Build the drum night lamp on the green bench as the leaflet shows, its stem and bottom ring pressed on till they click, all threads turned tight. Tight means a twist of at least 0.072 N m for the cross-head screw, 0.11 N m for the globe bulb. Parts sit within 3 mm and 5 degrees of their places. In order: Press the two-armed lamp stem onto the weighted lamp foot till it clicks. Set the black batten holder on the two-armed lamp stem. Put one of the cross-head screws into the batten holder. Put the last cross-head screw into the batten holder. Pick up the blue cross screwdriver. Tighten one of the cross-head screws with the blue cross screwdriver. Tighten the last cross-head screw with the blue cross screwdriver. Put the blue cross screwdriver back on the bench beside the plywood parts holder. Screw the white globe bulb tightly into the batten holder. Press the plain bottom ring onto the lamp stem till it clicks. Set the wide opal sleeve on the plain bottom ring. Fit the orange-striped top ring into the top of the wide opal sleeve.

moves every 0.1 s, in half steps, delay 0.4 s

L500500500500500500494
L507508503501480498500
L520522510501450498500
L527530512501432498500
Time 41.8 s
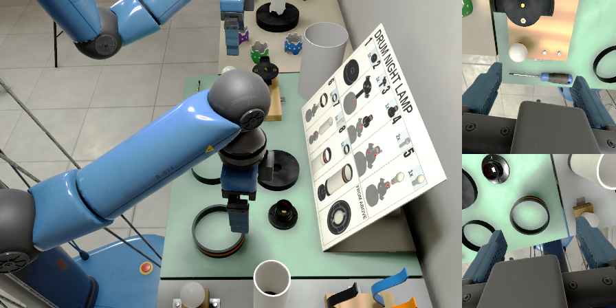C552 R499640332500600500488500401094e428601300 L495640446500600500488500401094e430605406

L531532514500426500500
L531532514499426502500
L529532513499426502500
L527532512500426500500
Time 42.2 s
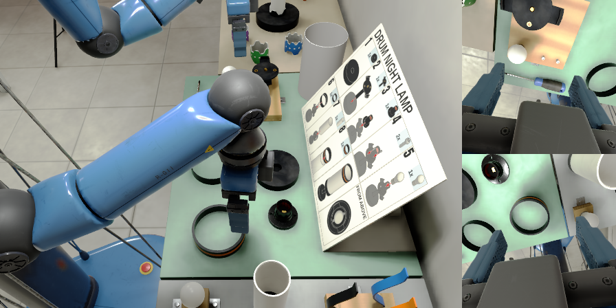C552 R499640332500600500488500401094e428601300 L498643447501600500513500401088e431604406

L527532512501426498500
L527532512501426498500
L529530513501426498500
L527530512500430500500
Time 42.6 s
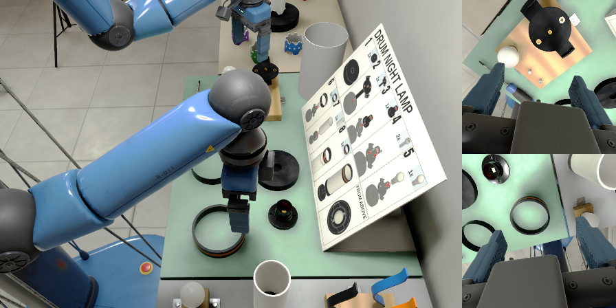C552 R499640332500600500488500401094e428601300 L505651450499600500565501424088e437602409

L527528512500432500500
L520520510501450498500
hold
L500500500
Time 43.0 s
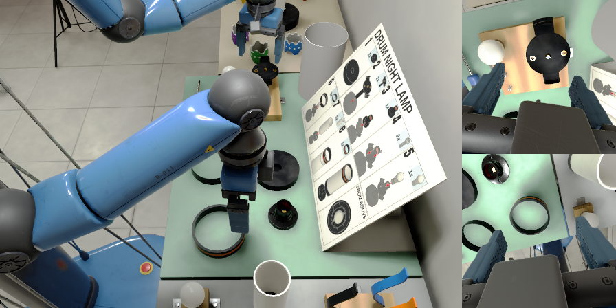C552 R499640332500600500488500401094e428601300 L512658453500600500595500470088e442600412

R498498499 L498498499500500500500
hold
hold
L500516500
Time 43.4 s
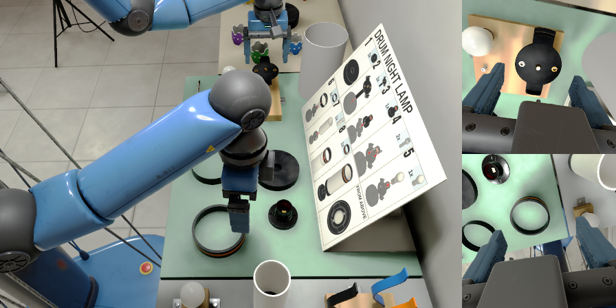C552 R499640332500600500488500401094e428601300 L515662454500600500600500498088e446598414

L499540502500496500500
L497548501
L498544499500500500460
L500530500500500500460
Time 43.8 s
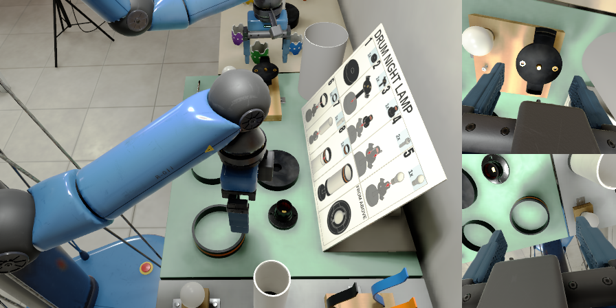C552 R499640332500600500488500401094e428601300 L515662454500600500600500499088e446598414

L500512500501500498460
L500502500501500498460
L498500499500500500460
L498500499500500500490
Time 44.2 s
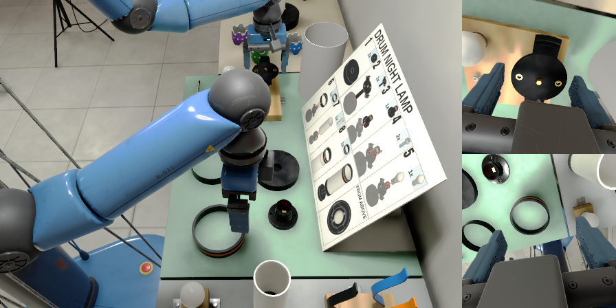C552 R499640332500600500488500401094e428601300 L515672454499600500600501500088e447597415

L500500500500500500490
L500500500500500500490
hold
hold
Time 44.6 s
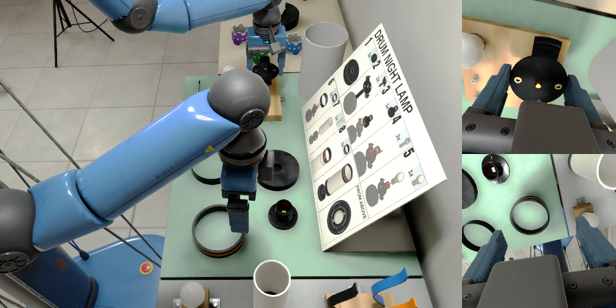C552 R499640332500600500488500401094e428601300 L515673454500600500600500500072e447597415

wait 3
L500482500
L500462500
L500454500
L500454496
L500456477500510500500
L503462452500520500500
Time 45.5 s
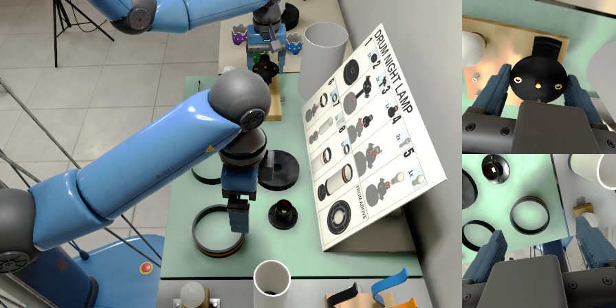C552 R499640332500600500488500401094e428601300 L515670455500600500600500500072e447598415

L505480423499532502500
L506498402499542502500
L506508393498544499500
L507508394498544499500
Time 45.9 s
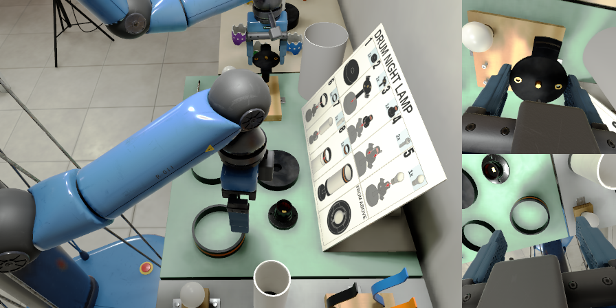C552 R499640332500600500488500401094e428601300 L515660451501600500600499495072e445599413

L507508396500544500500
L505510395500544500500
L507510396498544499500
L507510396498546499500
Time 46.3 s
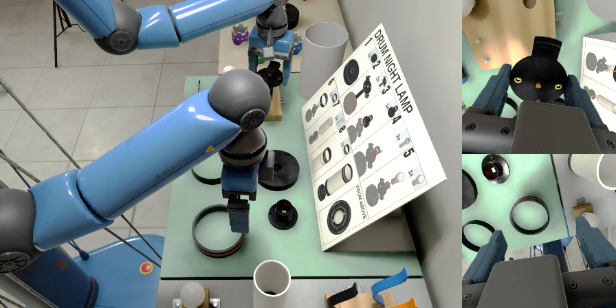C552 R499640332500600500488500401094e428601300 L516660429500600500594500465072e441602405

L507512396498544499500
L506514398498542499500
L506514415500534500500
L504512437500526500500
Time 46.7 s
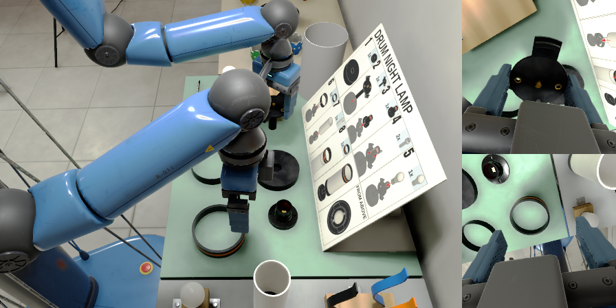C552 R499640332500600500488500401094e428601300 L517662406500600500576500435072e438603398

L502506467498514499500
hold
L499500502
hold
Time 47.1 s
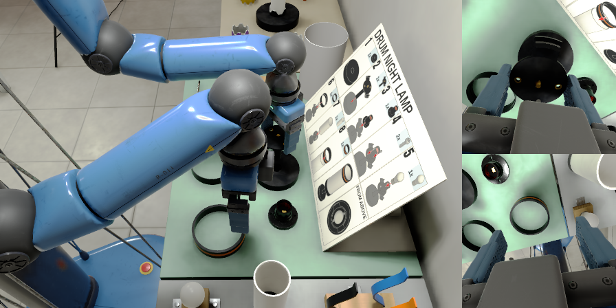C552 R499640331500600500488500401094e428601300 L519665386500600501554500416072e439603392

hold
hold
L500502500
L500506500
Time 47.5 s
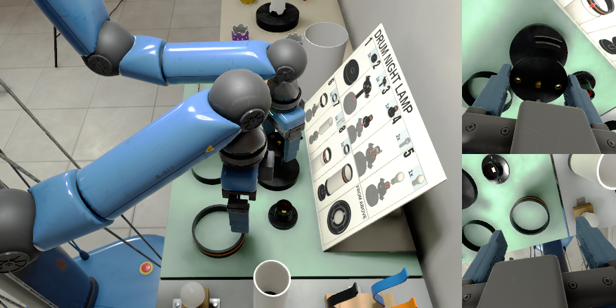C552 R499640332500600500488500401094e428601300 L519666383500600500550499414072e439603391

L500508500
L498508499
L498510499
L500510500
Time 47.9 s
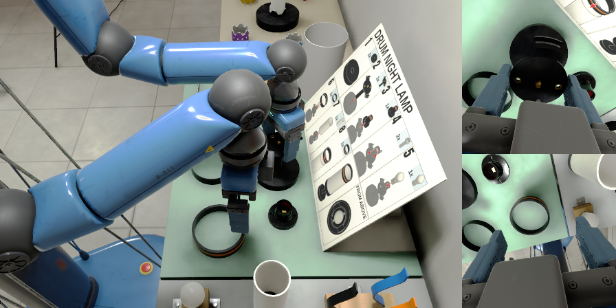C552 R499640332500600500488500401094e428601300 L519667383500600500551499414072e439603391

L500510500
L500510500
L498510499
L500510500
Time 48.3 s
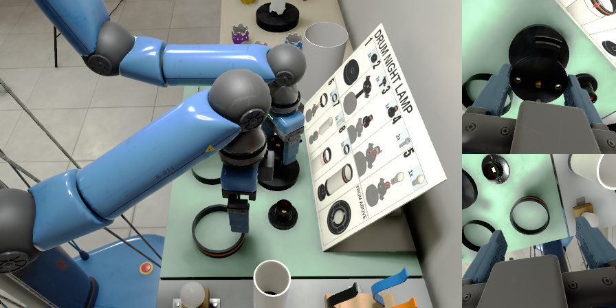C552 R499640332500600500488500401094e428601300 L519669383500600500551499414072e439603391

L498510499
L497508501
L496512500
L496516500
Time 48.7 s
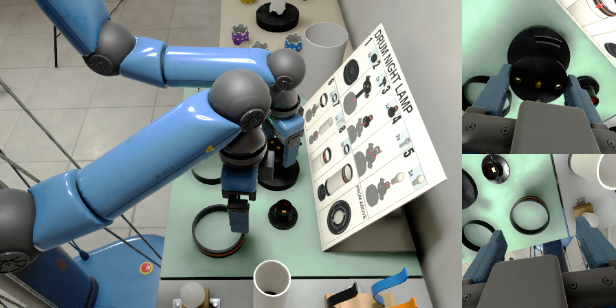C552 R499640332500600500488500401094e428601300 L519671383500600500551499414072e439603391

L494520500
L493524502
L491528501
L491530501
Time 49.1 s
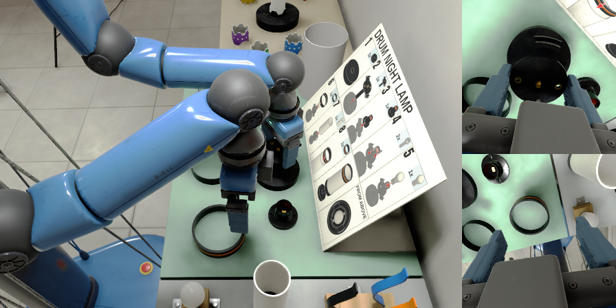C552 R498640331500600500488500401094e428601300 L519672383501600500551500414072e439603391

L489534502
L489538502
L489540502
L504502501499500502500
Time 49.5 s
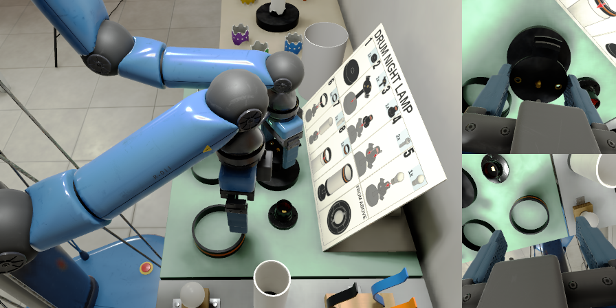C552 R498640331500600500488500401094e428601300 L518672383501600500551500414072e440603391

L502502501
R504500501
hold
hold
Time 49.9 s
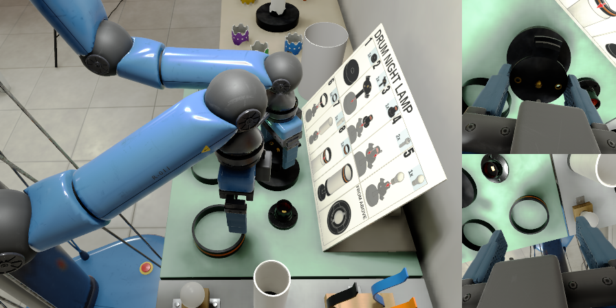C552 R498640331500600500488500401094e428601300 L518672383502600500551499414072e439603391

hold
hold
L498502499499500502500
L496502499499500504500
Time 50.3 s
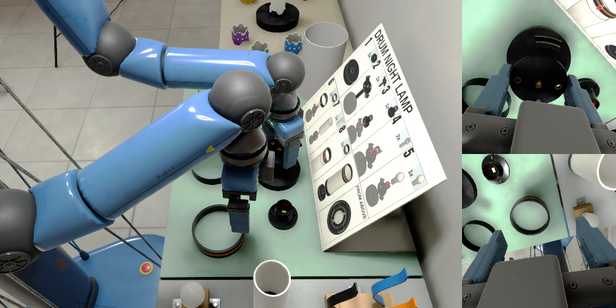C552 R499640332500600500488500401094e428601300 L519672383501600500551500414072e439603391

L496502500499500504518
hold
L496502500
hold
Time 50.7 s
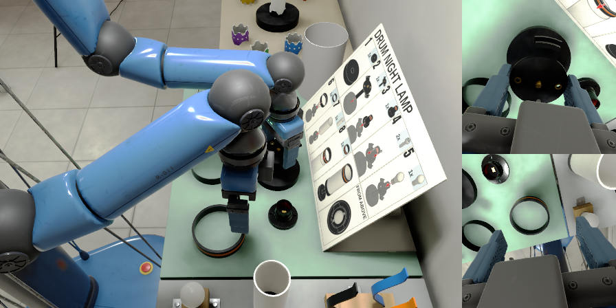C552 R499640332500600500488500401094e428601300 L519672383501600500551500414072e439603391

hold
hold
R494500498501496498500 L500492500
R472504483502482494500 L500460500
